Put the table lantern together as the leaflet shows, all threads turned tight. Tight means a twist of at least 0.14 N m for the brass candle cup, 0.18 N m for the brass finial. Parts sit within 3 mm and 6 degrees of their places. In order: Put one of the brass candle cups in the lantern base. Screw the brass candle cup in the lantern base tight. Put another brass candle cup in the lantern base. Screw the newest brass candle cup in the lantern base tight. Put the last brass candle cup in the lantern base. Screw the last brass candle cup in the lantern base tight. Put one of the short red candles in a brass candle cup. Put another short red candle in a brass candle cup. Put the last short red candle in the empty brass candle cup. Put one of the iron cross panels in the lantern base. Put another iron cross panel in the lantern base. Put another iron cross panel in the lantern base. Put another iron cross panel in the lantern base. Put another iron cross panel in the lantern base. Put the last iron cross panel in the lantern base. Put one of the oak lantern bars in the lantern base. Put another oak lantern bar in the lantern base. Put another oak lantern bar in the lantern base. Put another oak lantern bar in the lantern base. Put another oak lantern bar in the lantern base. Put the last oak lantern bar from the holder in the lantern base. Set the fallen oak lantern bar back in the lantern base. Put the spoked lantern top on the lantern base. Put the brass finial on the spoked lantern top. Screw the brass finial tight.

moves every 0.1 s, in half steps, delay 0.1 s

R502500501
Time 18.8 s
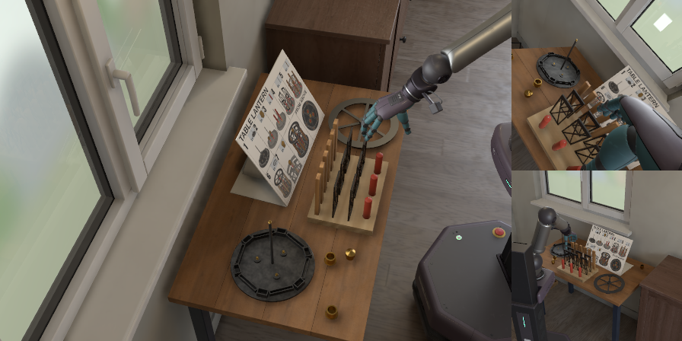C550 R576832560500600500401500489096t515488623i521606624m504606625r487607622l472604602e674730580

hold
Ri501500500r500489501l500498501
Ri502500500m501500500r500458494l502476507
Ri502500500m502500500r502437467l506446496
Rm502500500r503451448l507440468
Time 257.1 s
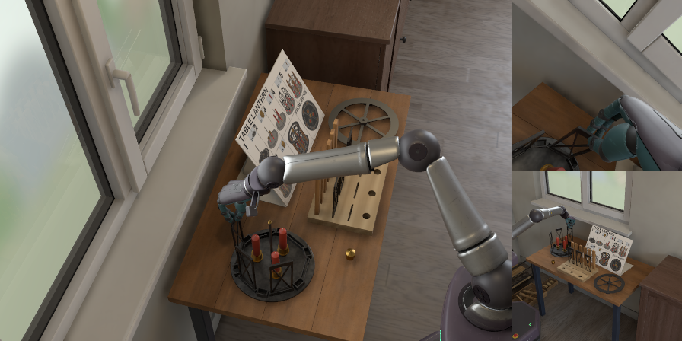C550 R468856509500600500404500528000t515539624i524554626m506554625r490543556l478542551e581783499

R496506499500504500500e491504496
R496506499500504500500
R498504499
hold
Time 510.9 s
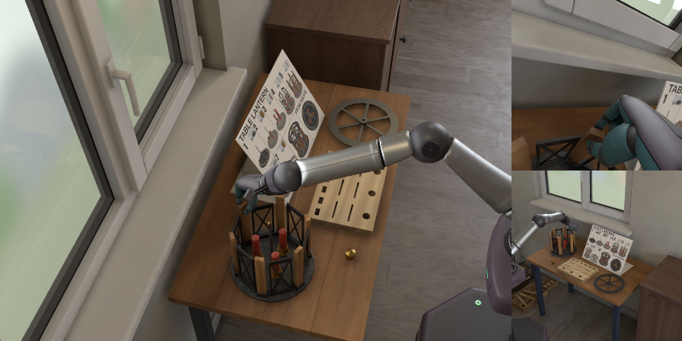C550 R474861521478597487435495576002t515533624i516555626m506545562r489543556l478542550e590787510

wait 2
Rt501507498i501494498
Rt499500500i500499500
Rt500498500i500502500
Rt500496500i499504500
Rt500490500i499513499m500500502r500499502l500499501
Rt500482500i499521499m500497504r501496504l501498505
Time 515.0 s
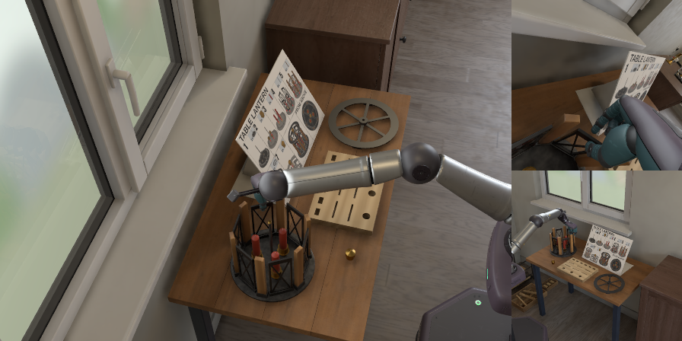C550 R486862526500600500475500597005t515531624i516559626m506543574r490540566l479539560e583793499

Ri500494500
Rt500505500
Rt500505500
Rt501504498i501495498m500500499l500500499
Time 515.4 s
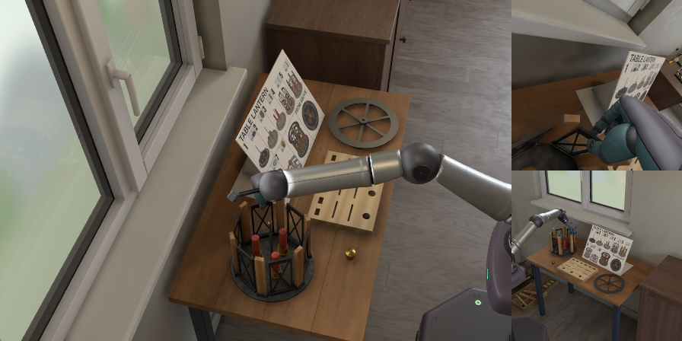C550 R486862526500600500475500597000t515535625i516553626m506543574r490540566l479539560e583793499

Rt501507497i502491496m500500497r500500497l500500498
Ri502491497l501500497
Rt500508498m500500497r500500497
Rm500500497r500500497l501501497
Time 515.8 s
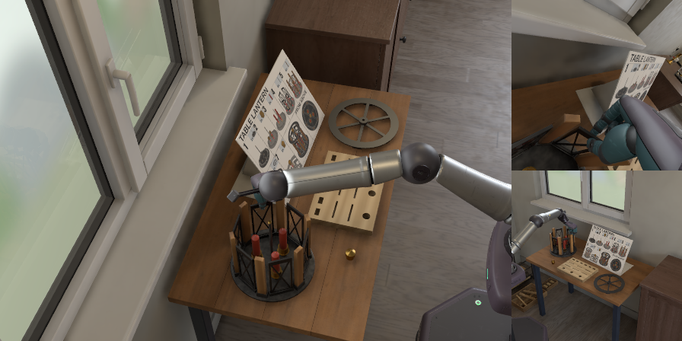C550 R486862526500600500475500597000t515536624i517552625m506543572r490540564l479539558e583793499

Rm500500497r500500497
hold
Rt500506498i500494498m500500498r500500498l500500499
Rt500502499i500498499m500500501r500500501
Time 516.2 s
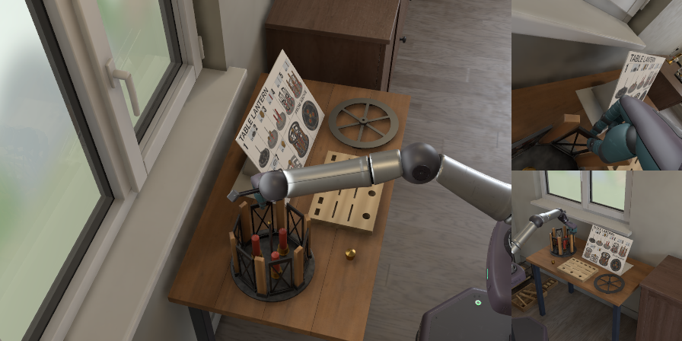C550 R486862526500600500475500597000t515536624i517552626m507543568r490540560l479540555e583793499

Rt500499500i500501500l500500501
Rt500497500i500503500
Rt500495500i500505500
Rt500495500i499508500m500500502r500500502l500500502
Rt500499500i499506500m500500503
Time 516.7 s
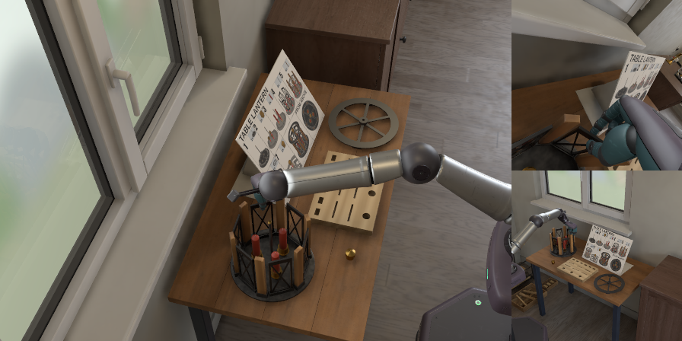C550 R486862526500600500475500597003t515532624i517556626m507543570r490540561l479540556e583793499

Rt500502500i499503500r500500502
Rm500500502r500500502l500500502
Rm500500502r500500502
Rr500500502
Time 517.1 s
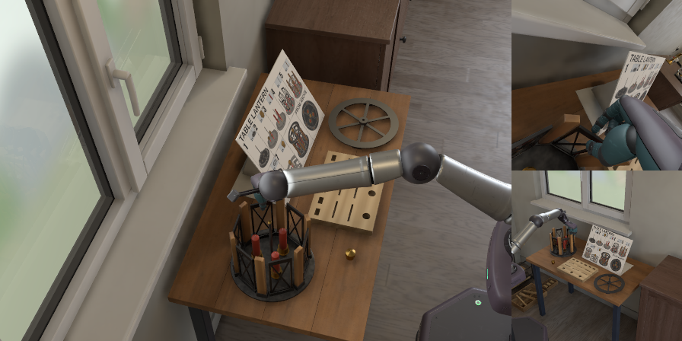C550 R486862526500600500475500597004t515533624i516561626m507543573r490540564l479539558e583793499

R502496501l500500501
R502494501
R502492501
R502490501
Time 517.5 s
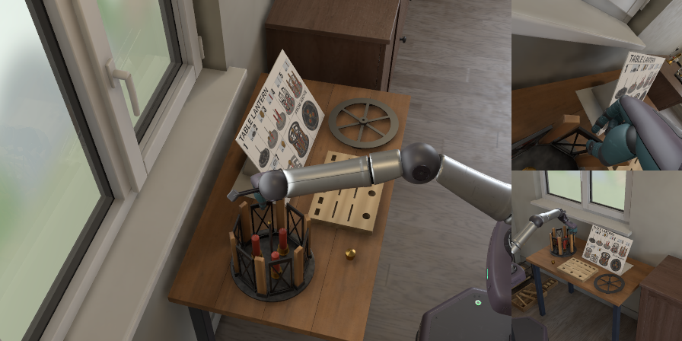C550 R486862526500600500475500597004t515533624i516561626m507543574r490540566l478539559e583793499

R504488501
R504486501
R504484501
R502482501
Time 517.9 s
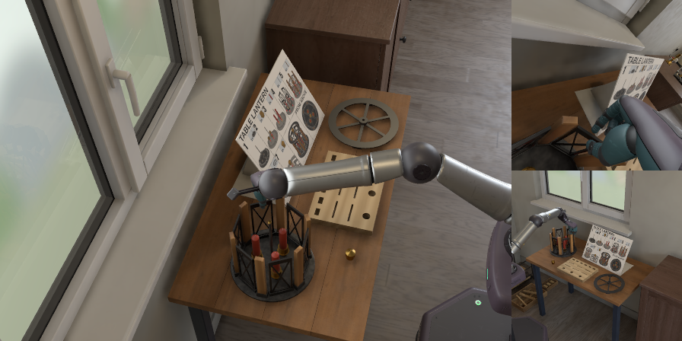C550 R486860526500600500475500597004t515533624i516561626m507543574r490540566l478539559e584792499

R502476501
R502474501
R504480501
hold
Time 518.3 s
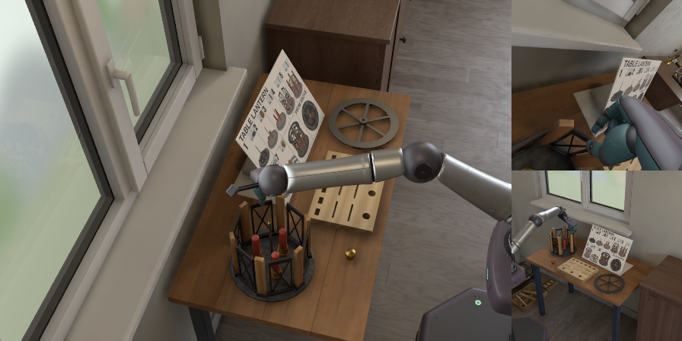C550 R486856526500600500475500597004t515533624i516561626m507543574r490540566l478539559e584791499

R502496501
hold
hold
hold
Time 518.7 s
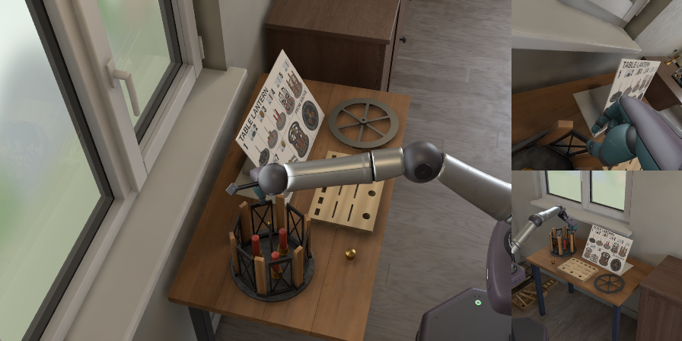C550 R486856526500600500475500597004t515533624i516561626m507543574r490540566l478539559e584791498

R504498501
R504496501t500494500i499505500
R507486505t500482500i499517500
R510474512t500473500i499527500
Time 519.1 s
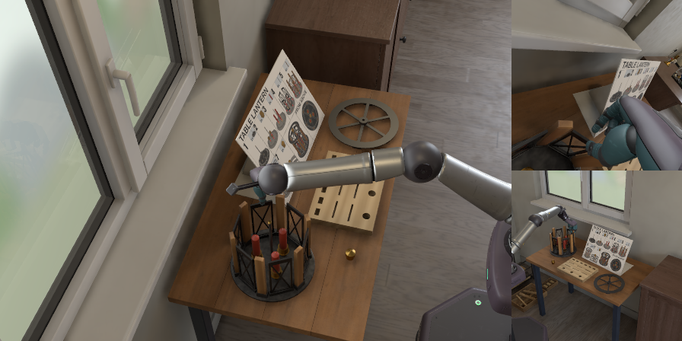C550 R486855526500600500475500597009t515530624i515564626m507543574r490540566l478539559e584791498

R525458531e521474523
R540450552i500511499e535458537
R559458576e550444549
R575476595e560440555
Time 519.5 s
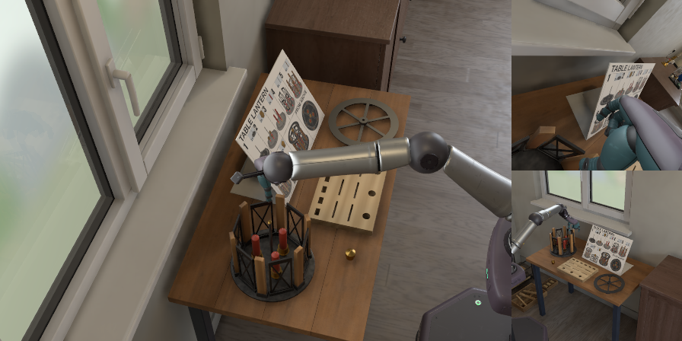C550 R491849532500600500475500597045t515506625i515588625m507543574r490540566l478539559e588786502

R585492609e565444559
R589496615e568450558
R591498616e566458553
R591498616e564464550
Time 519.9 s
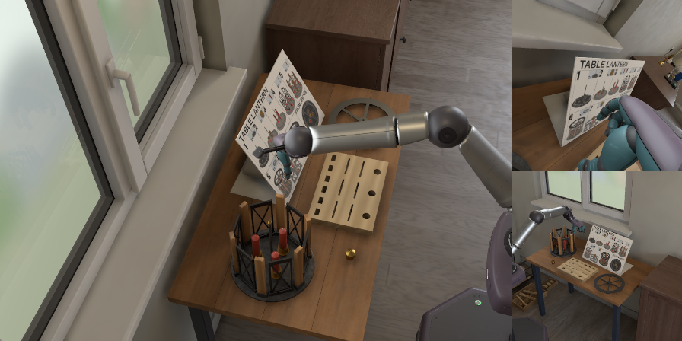C550 R505847551500600500475500597046t515505624i515588625m507543574r490540566l478539559e599776512

R591498616e561472547
R589498615e560476544
R589498615e558482544
R589500615e555488542
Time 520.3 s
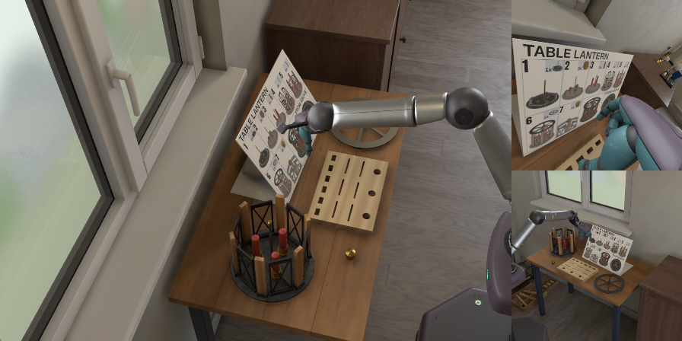C550 R520847571500600500475500597046t515505624i515588625m507543574r490540566l478539559e611770520

R591502616e552494543
R591510616e549500544
R589534615e544510549
R589562615e535524554
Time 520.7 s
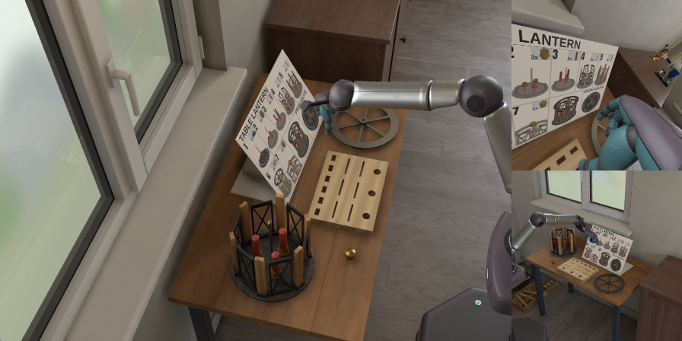C550 R536848591500600500475500597046t515505624i515588625m507543574r490540566l478539559e620768527

R589586615e529536560
R589596615e525546563
R590602613e526556566
R590604613502502501500e526566568
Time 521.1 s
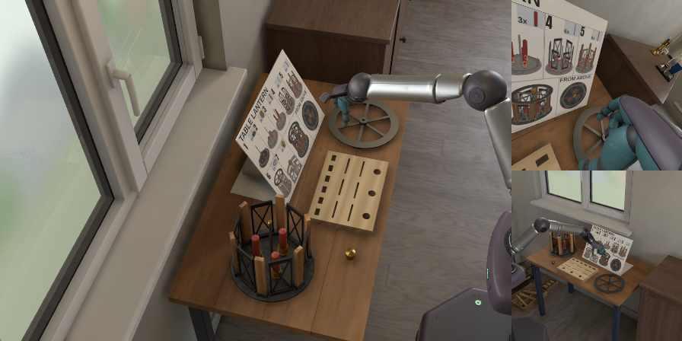C550 R551863612500600499475501597046t515505624i515588625m507543574r490540566l478539559e626773538

R590606611
R585604607
R574602592
R560596574
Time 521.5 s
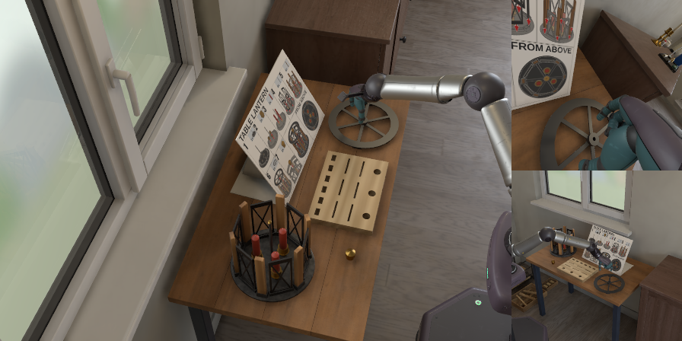C550 R566882632500600500476500597046t515505624i515588625m507543574r490540566l478539559e631786549

R539574549
R522550526
R509522510
R504508501
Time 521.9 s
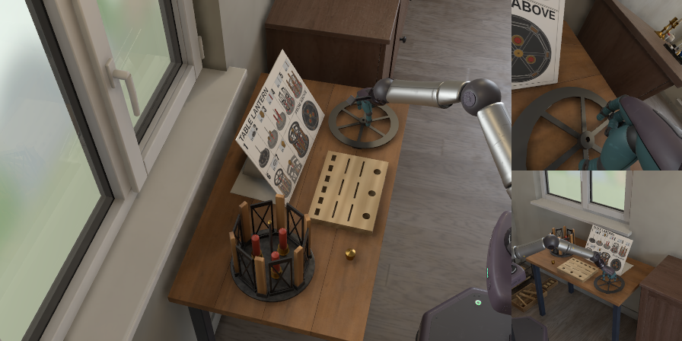C550 R573895640500600500476500597046t515505624i515588625m507543574r490540566l478539559e633798556

hold
hold
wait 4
R500496496
hold
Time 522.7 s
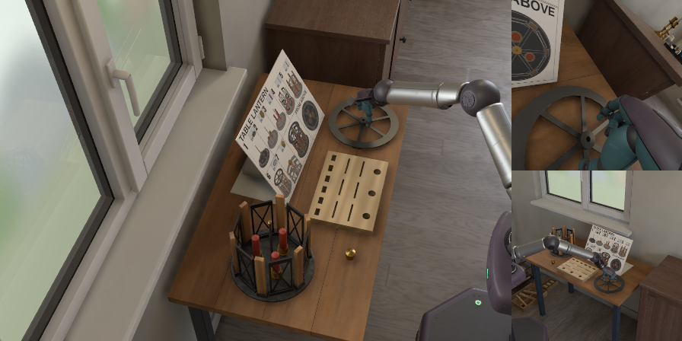C550 R573895640500600500476500597046t515505624i515588625m507543574r490540566l478539559e633798556

hold
hold
R501504498t500505500i500494500
R501510498
R501520498t500505500i500494500
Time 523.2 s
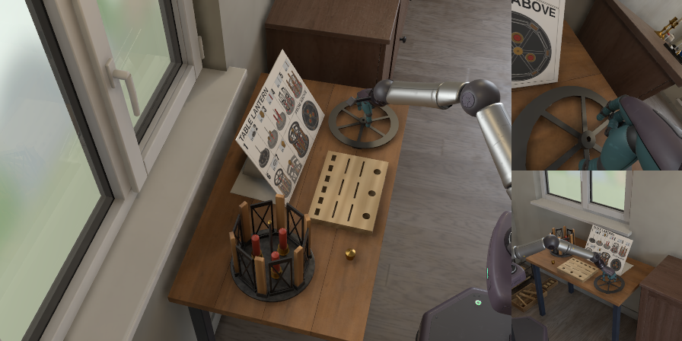C550 R573895640500600500476500597044t515506624i515587625m507543574r490540566l478539559e632798556

R503524499t500504500i500494500
R503524499t500504500i500495500
R501518498i500495500
R499510497t500503500i500495500
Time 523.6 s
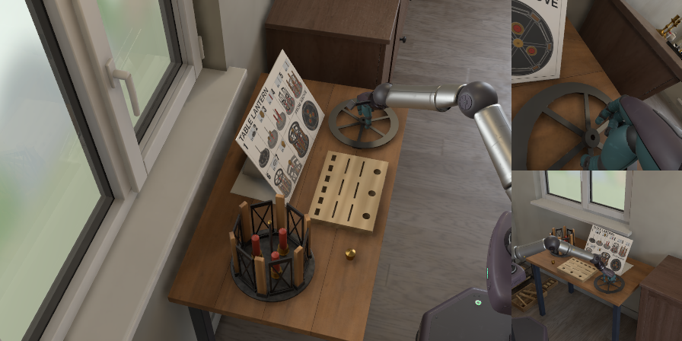C550 R573899640500600500476500597034t515512624i515579625m507543574r490540566l478539559e631801557

Rt500504500i500495500
Rt500504500i500495500
Rt500504500i500495500
Rt500505500i500496500
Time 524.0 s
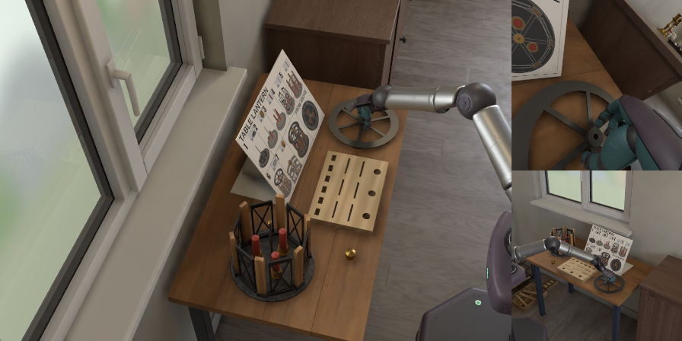C550 R573901640500600500476500597027t515516624i515573625m507543574r490540566l478539559e631802557

Rt500505500i500495500
Rt500505500i500495500
Rt500505500i500495500
Rt500505500i500494500
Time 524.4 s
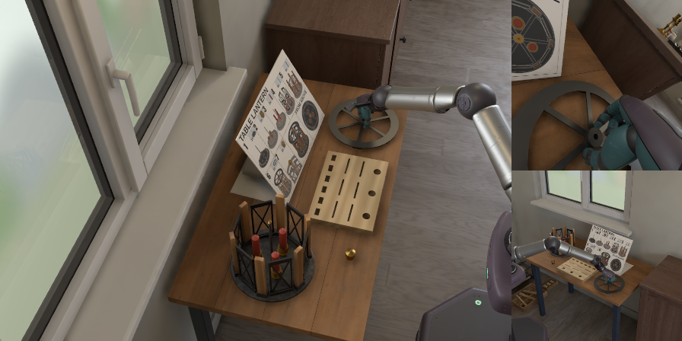C550 R573901640500600500476500597019t515521625i515568625m507543574r490540566l478539559e631802557

Rt501506500i501494500
Rt500506500i501493500
Rt500507499i501491499
Rt500508499i501490499
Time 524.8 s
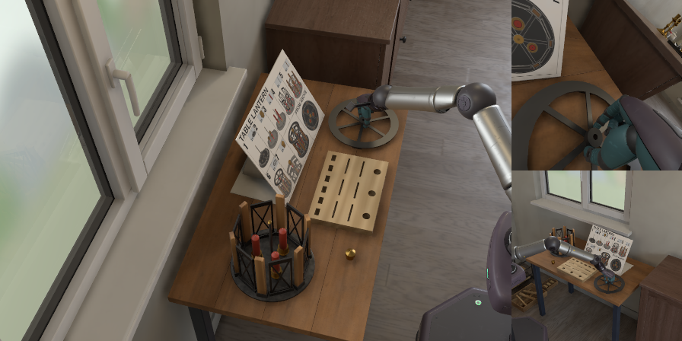C550 R573901640500600500476500597016t515524625i515566627m507543574r490540566l478539559e631802557

Rt500509499i501489499
Rt501503499i502488498
Ri502486498
Rt501515497i503481495m500500499r500500499l501500499
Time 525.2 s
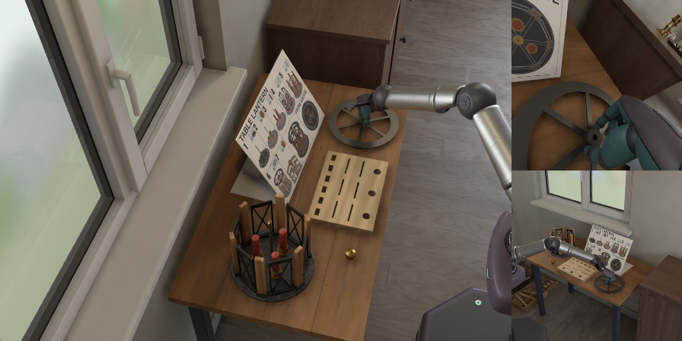C550 R573900640500600500476500597015t514524625i515565628m507543574r490540566l478539559e631801557

Rt502526492i505472489m500500497r500500497l501500497
Rt503535488i507465483
R502502494m500500497r500500497l500500497
R501500496t503533488m500500497r500500497
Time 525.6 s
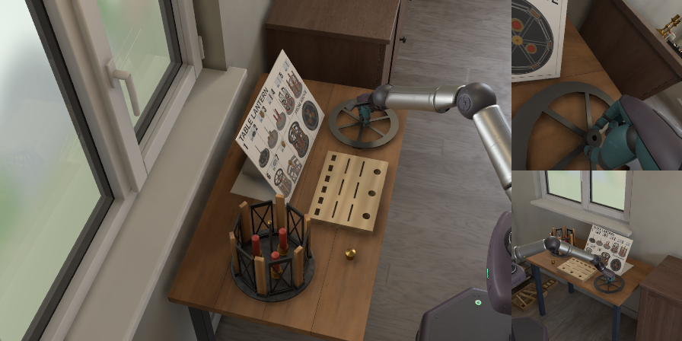C550 R573900641500600501476499597012t515525625i515562627m507543572r490540563l479539557e631801557

R501498496t503532488m500500497l500501498
R501496496m500500497r500500497l501501498
R501494496e509502504
R501490496m500500497r500501497l500501498
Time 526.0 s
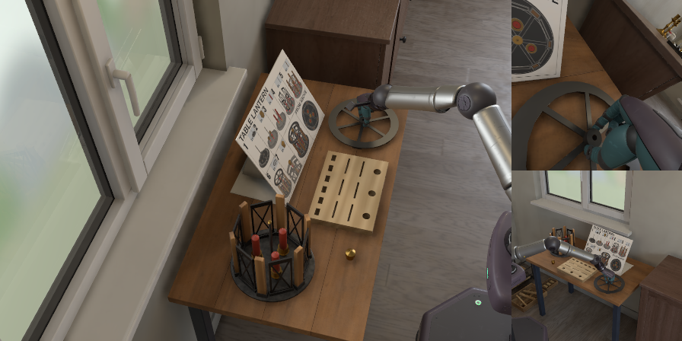C550 R573900641500600500476500597012t515526625i515562627m507544568r491540560l479540554e631801557

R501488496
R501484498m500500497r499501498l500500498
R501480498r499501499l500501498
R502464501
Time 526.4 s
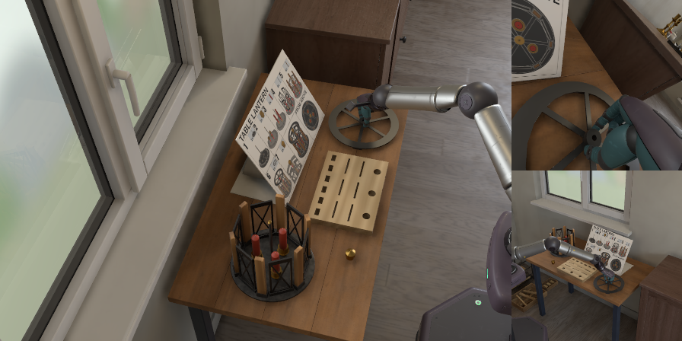C550 R573900640500600500476500597012t515526625i515562627m507544565r490541557l479541552e632801557

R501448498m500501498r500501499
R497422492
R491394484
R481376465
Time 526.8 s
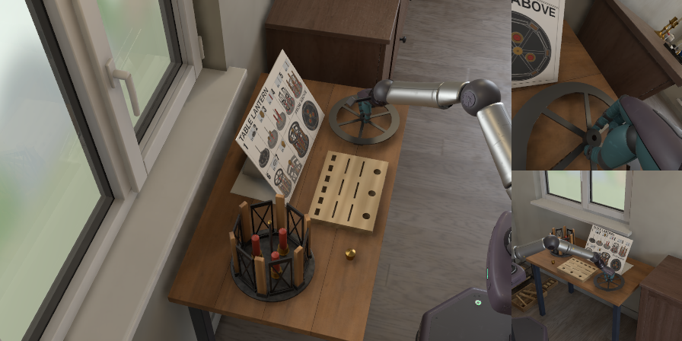C550 R573893640500600500476500597013t515526625i515562627m507545563r490542556l478542551e633797556

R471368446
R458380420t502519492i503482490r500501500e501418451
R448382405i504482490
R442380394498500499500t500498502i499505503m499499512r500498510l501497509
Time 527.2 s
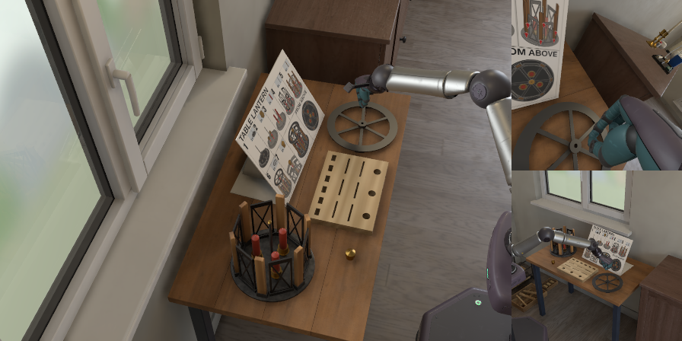C550 R568872632500600501476499597000t515538622i518547622m507545562r490542556l478542551e634782549

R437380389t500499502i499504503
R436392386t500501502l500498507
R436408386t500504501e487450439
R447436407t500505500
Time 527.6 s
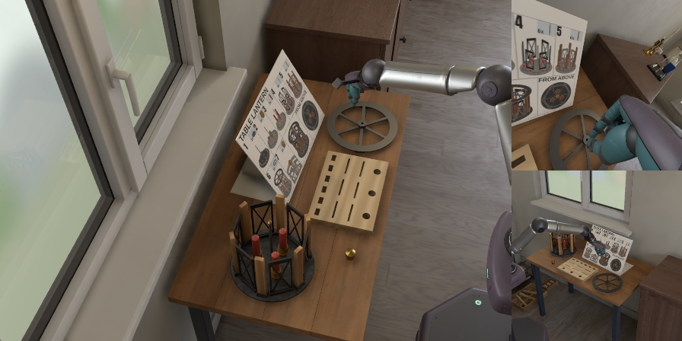C550 R557851613500600500476500597000t515537624i517551625m506544574r490540566l479539559e633769537

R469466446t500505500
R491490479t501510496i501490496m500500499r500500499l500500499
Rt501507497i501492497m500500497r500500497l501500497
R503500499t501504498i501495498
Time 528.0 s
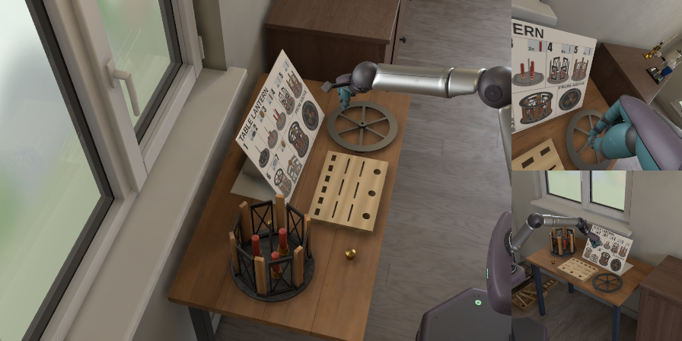C550 R550843602500600500476500597000t515541625i517551625m506544574r490540566l478539559e631764531

Rt501504499m500500497r500500497l501500497
R501496498t501503499i501497499
R503494499t500490501i499511502m501500500r500500501l500500501
R504496501t500474501i498524502m500500503l500500503
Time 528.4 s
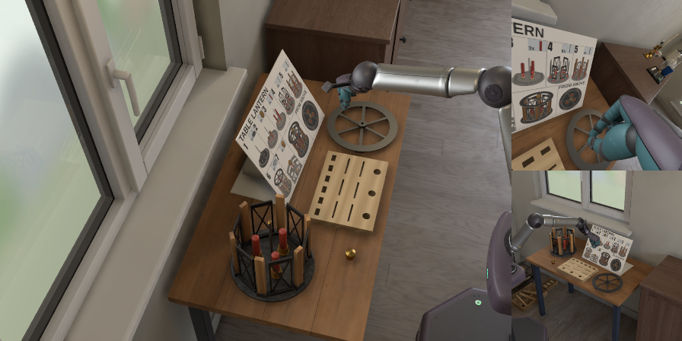C550 R550843602500600500476500597000t515539624i517551625m506544570r490540562l479539556e631764531

R509508510500498500500t500467500i498532500m500500504r500501503
R521532529500496500500i499523499m500500502r500500502
R539562560500494500500i499516499m500500501r500500502l500500501
R555586585500492500500i500507499
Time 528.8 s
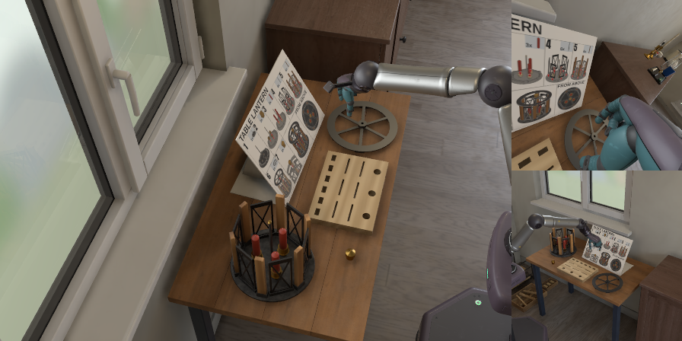C550 R552846605500600500475500597041t515507625i515583626m506544574r490540565l479539559e632765532

R565600604502492501500
R570606610502492501500e525572576
R571606611502492501500
R565606600499492502500
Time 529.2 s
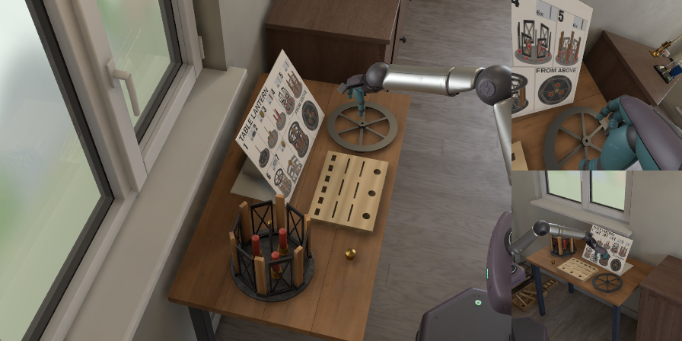C550 R563864623500600500470500595046t515505624i515588625m506544574r490540566l479539559e635774542

R550604577501492503500
R533604549502494501500
R517602523
R506592507
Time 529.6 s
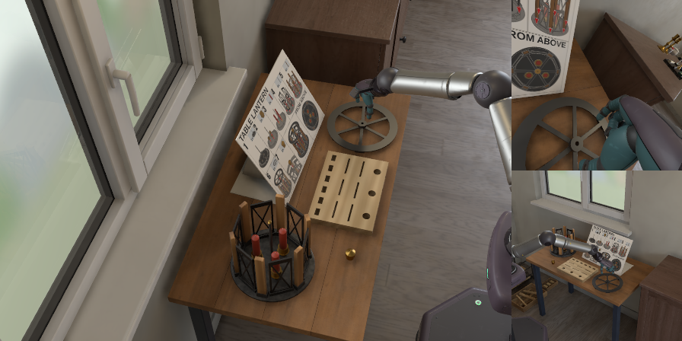C550 R571883636500600500466500594046t515505624i515588625m506544574r490540566l479539559e638788554

R501568498e486538514
R499542497e492526510
R501518498e498514506
Re497506501
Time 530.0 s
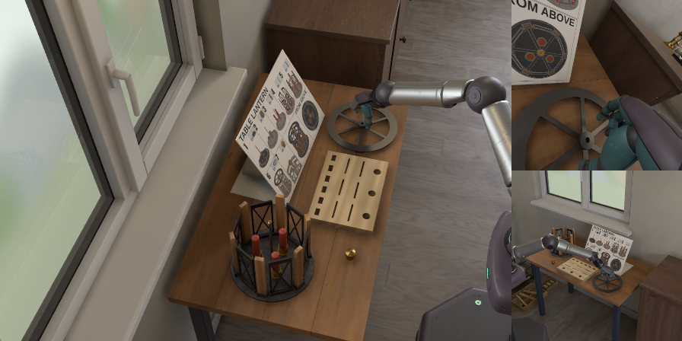C550 R571894636500600500466500594046t515505624i515588625m506544574r490540566l479539559e636796556

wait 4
R503498499
hold
hold
R503498499
hold
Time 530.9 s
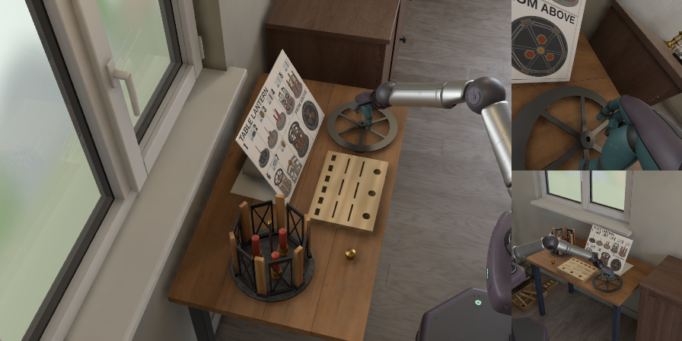C550 R572895636500600500466500594046t515505624i515588625m506544574r490540566l479539559e636796557

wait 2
R501504498t500506500i500494500
R499512497
R499518497t500506500i500495500
R501522498t500505500i500495500
R501520498i500495500
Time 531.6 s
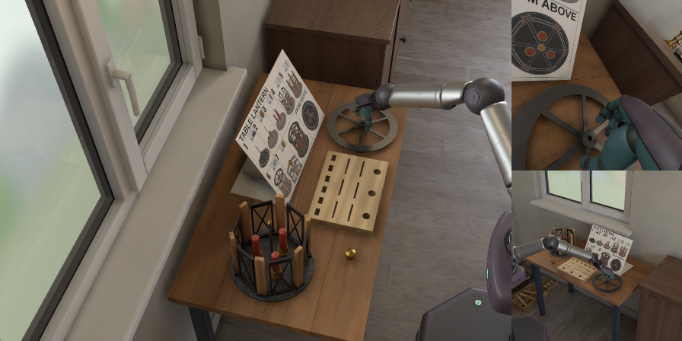C550 R571897636500600500466500594038t515511624i515582625m506544574r490540566l479539559e635798557

R501516498t500503500i500495500
R501510498t500503500i500495500
R503506499t500504500i500495500
Rt501504500i500495500
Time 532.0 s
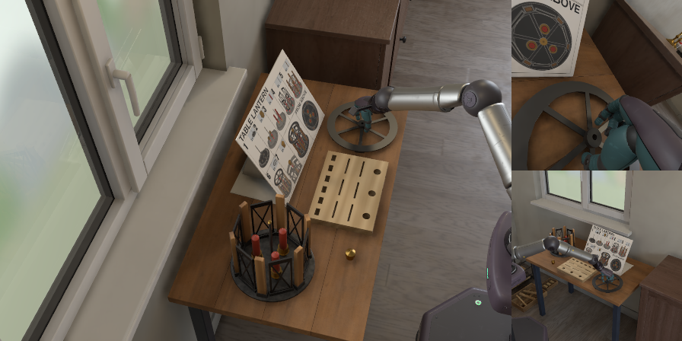C550 R571900636500600500466500594030t515515624i515576625m506544574r490540566l479539559e634799557

Rt501504500i500495500
Rt500504500i500495500
Rt500504500i500495500
Rt500504500i500495500
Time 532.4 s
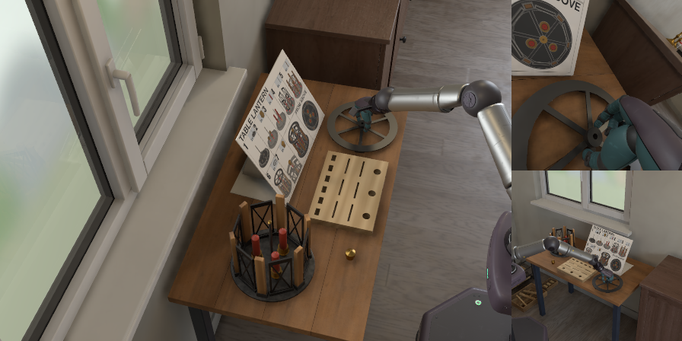C550 R572901637500600500466500594022t515520624i515570625m506544574r490540566l479539559e634800557

Rt500504500i500495500
Rt500504500i500495500
Rt500505500i500494500
Rt500505500i501493500
Rt500506500i501491499
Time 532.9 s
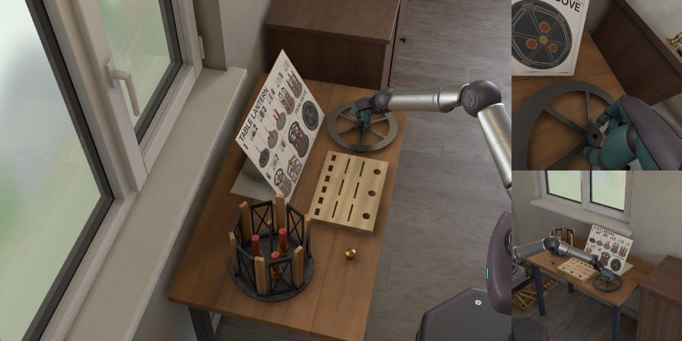C550 R572901637500600500466500594017t515523625i515567626m506544574r490540566l479539559e634800557

Rt500507500i501490499
Rt500508499i501489498
R501500496t500509499i501488499
Rt500510499i502487498
Rt500505499i502486498
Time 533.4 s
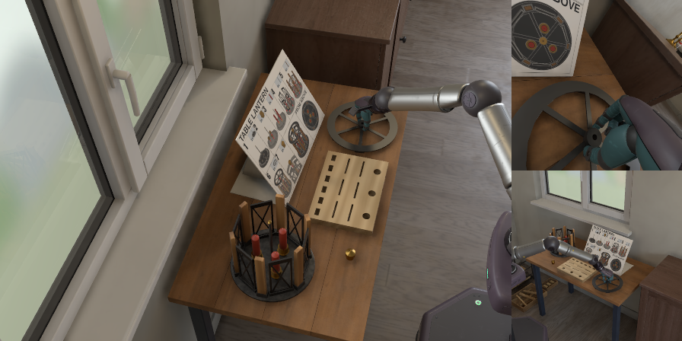C550 R571901637500600500466500594015t515524626i515565628m506544574r490540566l479539559e634800557

Rt501516496i503479493m500500499r500500499l500500499
Rt502528491i505468487m500500497r500500497l500500498
Rt503537486i507461481l501500497
Rm500500497r500500497
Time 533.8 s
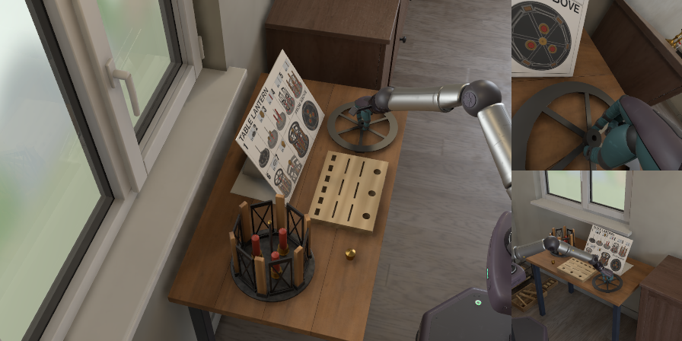C550 R571900637500600501466499594013t515525625i515562627m506544572r490540564l479539558e634799557

R501500496m500500497r500500497l501501497
R501498496m500500497
R501496496m500500497r500500497l500500498
R501494498m500500497l500500498
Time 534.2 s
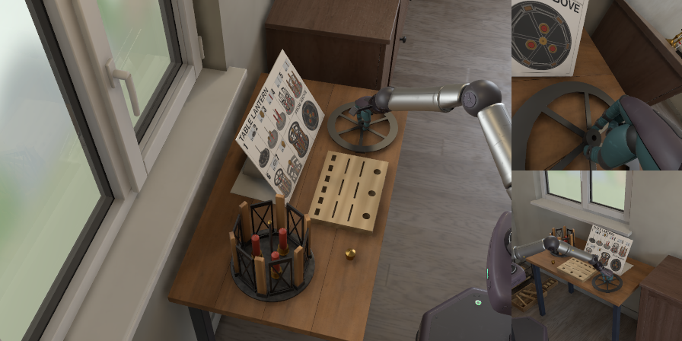C550 R572900636500600500466500594013t515525625i516562627m506544568r491540561l479540555e634799557

R501490498m500500497r500501497l500500498
R501488498
R501484498m500500497r499501498l500501499
R501480498
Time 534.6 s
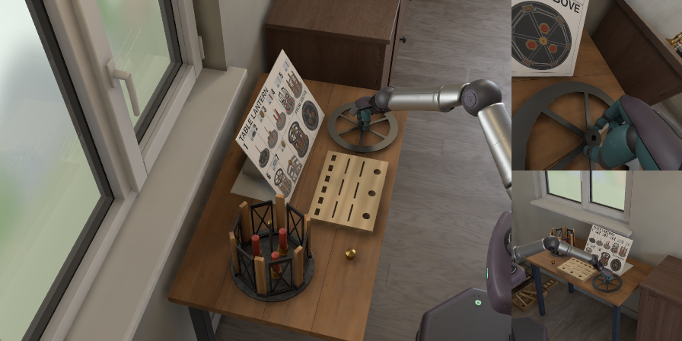C550 R572900636500600500466500594013t515525625i516561627m506544565r491541558l479540552e634799557

R501478498
R501480498t504536486m500501499r500501499l500501499
R501484498
R501482498
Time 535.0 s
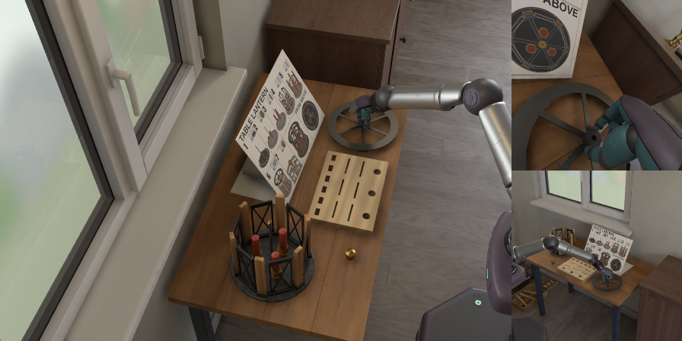C550 R572898636500600500466500594013t514525625i516561627m506545563r490542557l478541551e634798557

hold
hold
hold
Rt506536486r500501499
